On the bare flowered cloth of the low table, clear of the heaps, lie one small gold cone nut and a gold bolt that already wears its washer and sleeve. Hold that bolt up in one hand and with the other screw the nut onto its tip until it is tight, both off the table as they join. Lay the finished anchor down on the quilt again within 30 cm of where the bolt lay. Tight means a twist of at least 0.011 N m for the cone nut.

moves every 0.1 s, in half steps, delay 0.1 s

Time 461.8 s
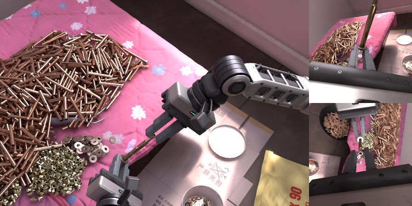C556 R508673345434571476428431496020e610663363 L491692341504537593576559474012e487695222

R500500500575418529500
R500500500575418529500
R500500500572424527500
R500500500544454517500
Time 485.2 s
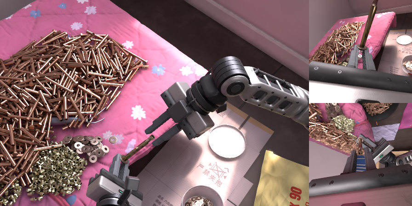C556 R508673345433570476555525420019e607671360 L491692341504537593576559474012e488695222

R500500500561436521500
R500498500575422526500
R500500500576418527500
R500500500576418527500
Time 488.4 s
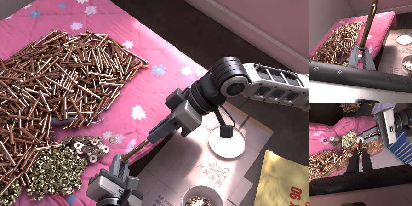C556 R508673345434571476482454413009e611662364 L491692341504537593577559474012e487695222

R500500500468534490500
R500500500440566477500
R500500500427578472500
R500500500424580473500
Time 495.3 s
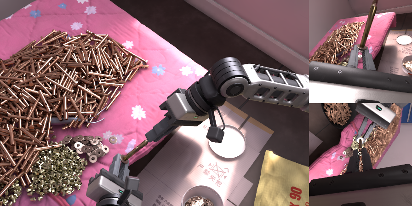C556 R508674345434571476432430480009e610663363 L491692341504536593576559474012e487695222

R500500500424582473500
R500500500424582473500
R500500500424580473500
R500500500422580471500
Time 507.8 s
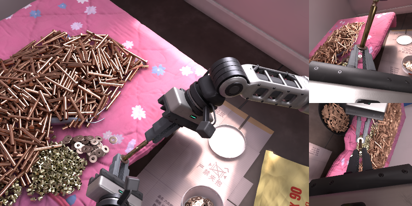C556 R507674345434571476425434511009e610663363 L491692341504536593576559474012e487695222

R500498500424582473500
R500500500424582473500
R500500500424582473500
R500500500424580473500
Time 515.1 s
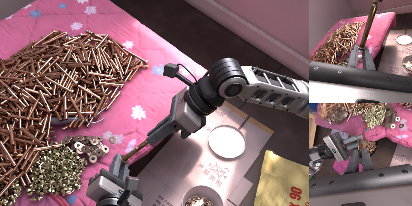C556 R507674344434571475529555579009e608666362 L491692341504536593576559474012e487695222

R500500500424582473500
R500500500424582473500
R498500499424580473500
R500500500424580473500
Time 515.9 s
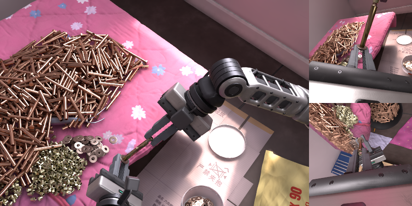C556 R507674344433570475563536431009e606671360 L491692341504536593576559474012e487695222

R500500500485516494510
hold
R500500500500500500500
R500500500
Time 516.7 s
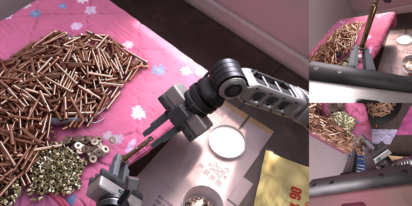C556 R507674344433570476568545442019e607671360 L491692341504537593576559474012e487695222

R500500500576418527500
R500500500578418529500e507486507
R500500500578418529500
R500500500576418527500
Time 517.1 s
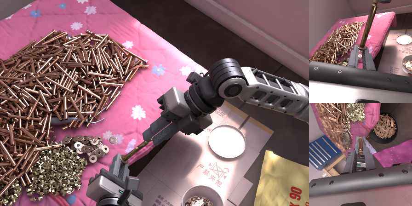C556 R507674344434571476567571523019e608668361 L491692341504537593576559474012e487695222

R500498500576418527500
R500500500576418527500
R500500500575420529500
R500500500575420529500
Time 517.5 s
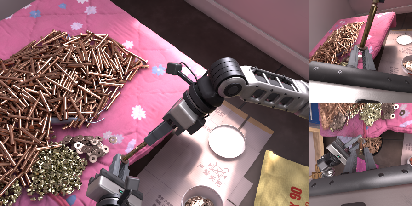C556 R507674344434571475518547587019e608666362 L491692341504537593576559474012e487695222

R500500500578418529500
R500500500578418529500
R502500501576418527500
R502500501576418527500
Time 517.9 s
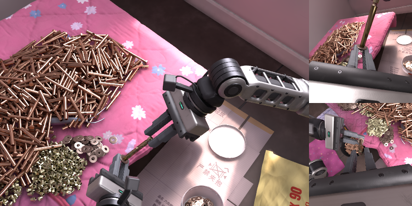C556 R507674344434571476455489589019e609665363 L491692341504537593576559474012e487695222

R500500500576420527500
R500500500578420529500
R500500500578418529500
R500500500576418527500
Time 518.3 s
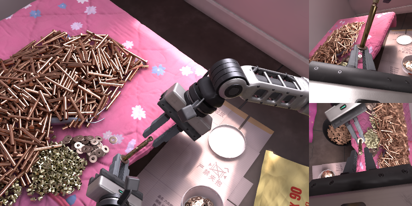C556 R507674344434571477425439527019e609664363 L491692341504537593576559474012e487695222

R500500500576418527500
R500500500575418529500e507486505
R500500500575418529500
R500500500576420527500
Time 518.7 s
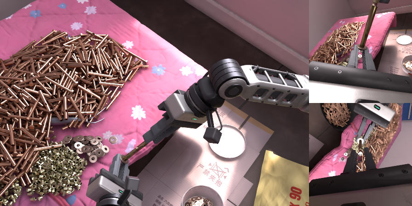C556 R507674345433571476449433446019e611661364 L491692341504537593576559474012e487695222

R500500500572424527500
R500500500544452517500
R500500500515484506500
hold
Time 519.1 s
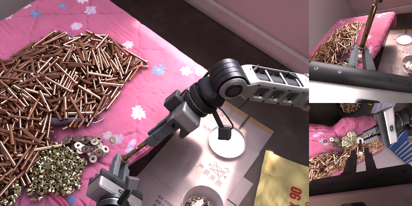C556 R507674344433571476482454413019e611661364 L491692341504537593576559474012e487695222

hold
R500500503500500500480
R500500503494506498500
R499500502468534487500
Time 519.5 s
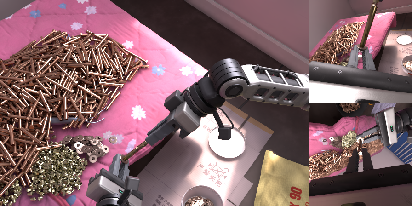C556 R507674345433570476480452414009e611661364 L491692341504537593576559474012e487695222

R500500500440564477500
R500500500427578472500
R500500500424582473500
R500500500424582473500
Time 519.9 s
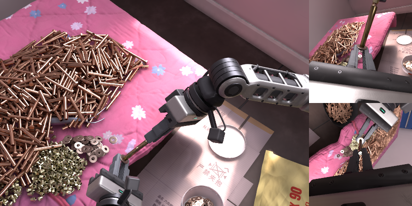C556 R507674345434571476436430470009e610662364 L491692341504537593576559474012e487695222

R500500500424582473500
R500500500424582473500
R500500500424582473500
R500500500424580473500
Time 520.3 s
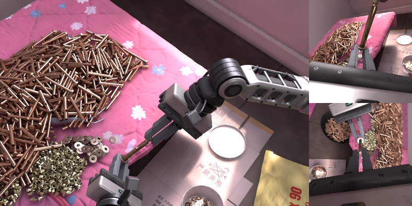C556 R507674345434571476429451551009e609664363 L491692341504536593576559474012e487695222

R498500499424580473500
R498500499424582473500
R500500500424582473500
R500500500424582473500e498500499
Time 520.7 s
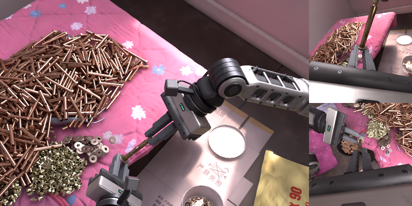C556 R507674345434571476473508596009e609666362 L491692341504536593576559474012e487695222

R500500500422582471500
R500500500424580473500
R500500500424580473500
R498500499424582473500
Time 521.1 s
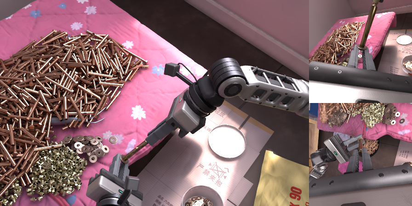C556 R507674345434571475536559573009e608667362 L491692341504536593576559474012e487695222

R497500500424582473500
R500500500424582473500
R500500500424582473500
R500500500424580473500
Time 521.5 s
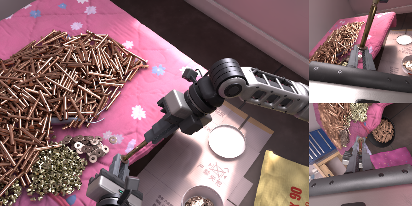C556 R507674345433570476573568497009e608669361 L491692341504537593576559474012e488695222

R499500502424580473500
R499500502424582473500
R498500499428576473500e497504498
R498500499456548483500
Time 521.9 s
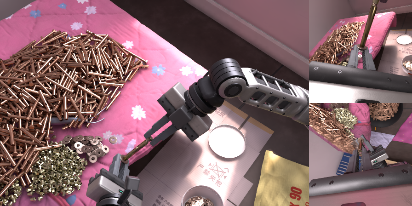C556 R507674345433570475559530426009e607670360 L491692341504537593576559474012e487695222

R500500500485516494510
hold
hold
hold
R500500500506496502500
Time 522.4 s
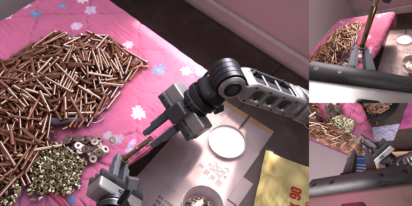C556 R507674345433570475555524420019e607670360 L491692341504537593576559474012e488695222

R500500500532466513500
R500500500560434523500
R500500500575422526500
R500500500576420527500
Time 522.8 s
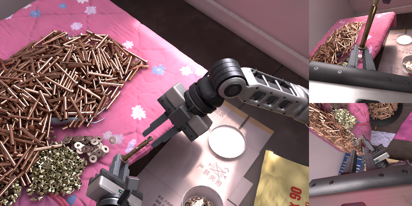C556 R507675345433570475572551452019e607669361 L491692341504537593576559474012e488695222

R500500500576418527500
R500500500576418527500
R500500500577418530500
R500500500575418529500
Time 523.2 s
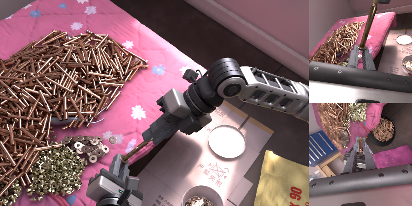C556 R507674345434571475562570534019e608667361 L491692341504537593576559474012e488695222

R501500498576418527500
R500500500578420529500
R500500500578420529500
R500500500576418527500
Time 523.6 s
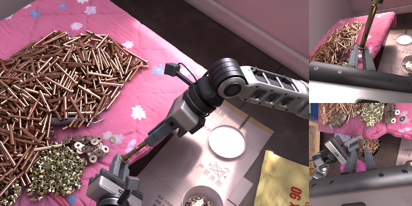C556 R507675345434571476509539592019e608666362 L491692341504537593576559474012e488695222

R500500500576418527500
R500500500576418527500
R500500500576418527500
R502500501576418527500
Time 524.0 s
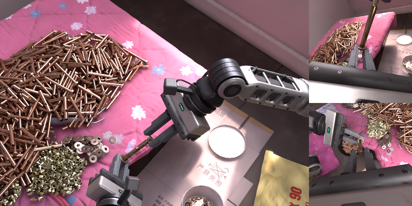C556 R507675344434571476448481583019e609664363 L491692341504537593576559474012e488695222

R502500501577420530500
R500500500577418530500
R498500499576418527500
R500500500576420527500e504488505
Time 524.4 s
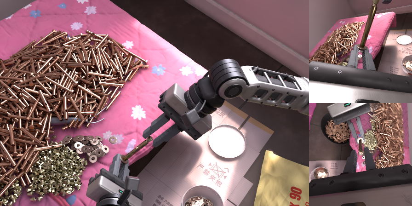C556 R507675345434571476425435515019e609663363 L491692341504537593576559474012e487695222

R500500500576420527500
R500500500576418527500
R500498500575418529500
R500500500572424527500
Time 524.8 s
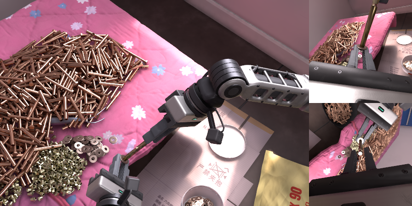C556 R507675345434571476455437437019e610662364 L491692341504537593576559474012e487695222

R500500500544452517500
R500500500515482506500
hold
hold
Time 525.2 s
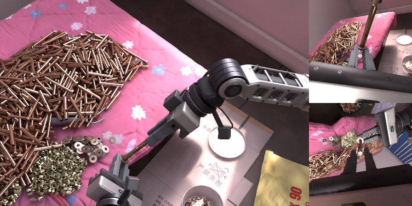C556 R507674345433571476483454413019e610661364 L491692341504537593576559474012e487695222

R500500500500502500480
hold
hold
hold
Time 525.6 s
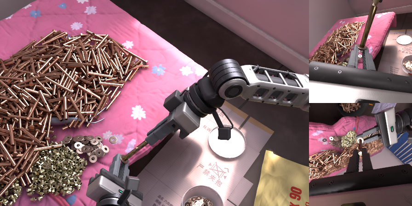C556 R507674345433570476483454413009e611661364 L491692341504537593576559474012e487695222

R500500500494506498500
R500500500468534487500
R500500500440564477500
R500500500427578472500
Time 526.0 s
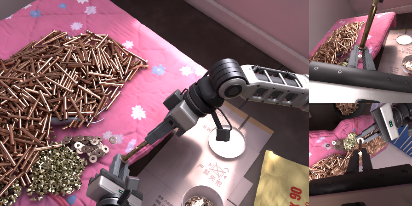C556 R507674345433571476458438433009e610662364 L491692341504536593576559474012e487695222

R500502500424582473500
R500500500424582473500
R500500500424582473500
R500500500422582471500e498500499
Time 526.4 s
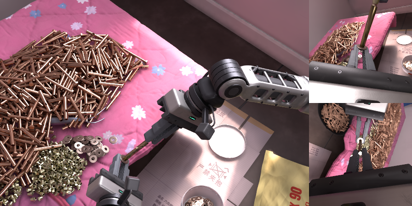C556 R507675345433571477426434511009e610663363 L491692341504537593576559474012e487695222

R500500500422580471500
R500500500424580473500
R500502500424582473500
R498500499424582473500
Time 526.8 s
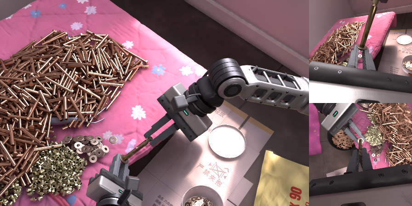C556 R507675345434571476446477581009e609664363 L491692341504537593576559474012e487695222

R498500499422582471500
R498500499422582471500
R500500500424582473500
R500500500424582473500
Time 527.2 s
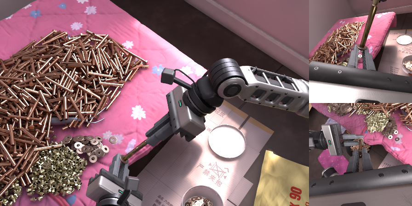C556 R507675344434571476505537593009e608666362 L491692341504536593576559474012e487695221

R500500500424580473500e498502499
R498500499424580473500
R498500499424582473500
R500500500422582471500
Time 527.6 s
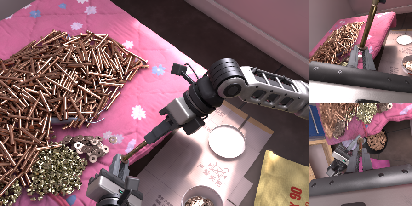C556 R507675344434571476560570538009e608667362 L491692341504536593576559474012e487695222

R500500500422582471500
R500502500424582473500
R498500499424582473500
R497500500422582471500
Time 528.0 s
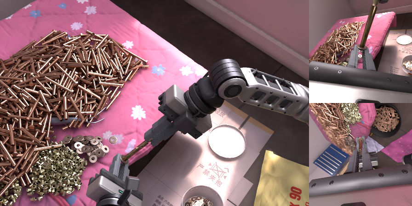C556 R507675344433570476572553456009e607670360 L491692341504537593576559474012e487695222

R500500500428576473500
R500502500457548484500
R500502500485516494510
hold
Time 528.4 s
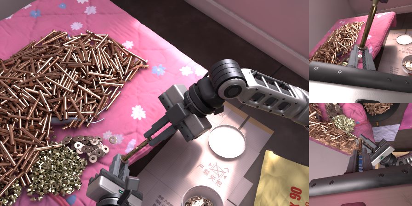C556 R507675344433570476554523419014e606671360 L491692341504537593576559473012e487695222

hold
hold
R500500500506494502500
R500500500532466513500
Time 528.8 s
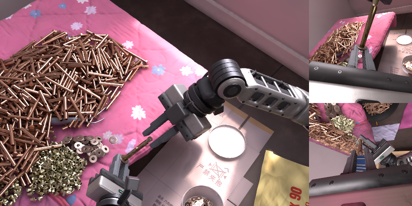C556 R507675344433571475555524420019e606671360 L491692341504536593576559474012e487695222

R500500500561436524500
R500498500573422528500
R500498500576420527500
R500500500576418527500
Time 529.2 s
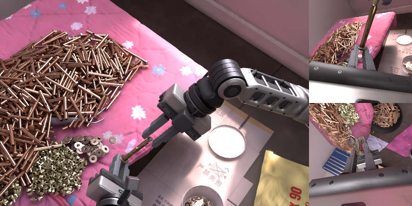C556 R507675344433570476574564481019e607669361 L491692341504536593576559474012e487695222

R500500500576418527500
R500500500578418529500e507486507
R500500500578418529500
R500500500576418527500
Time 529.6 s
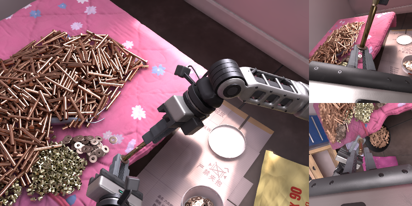C556 R507675344434571476546564561019e608667362 L491692341504537593576559474012e487695222

R500500500576418527500
R500500500575418529500
R500500500575420529500
R500500500576420527500
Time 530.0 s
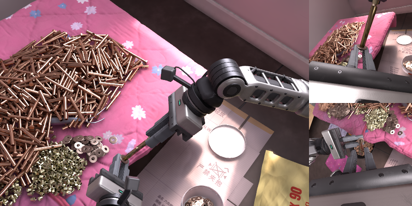C556 R507675344434571475485520597019e609665362 L491692341504537593576559474012e487695222

R500500500578418529500
R502500501578418529500
R500500500576418527500
R500500500576418527500
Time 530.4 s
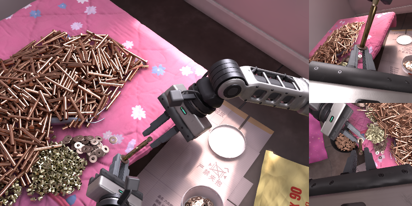C556 R507675344434571476434460564019e609664363 L491692341504537593576559474012e487695222

R500500500575418529500
R500498500575420529500
R500500500578420529500
R500500500578418529500
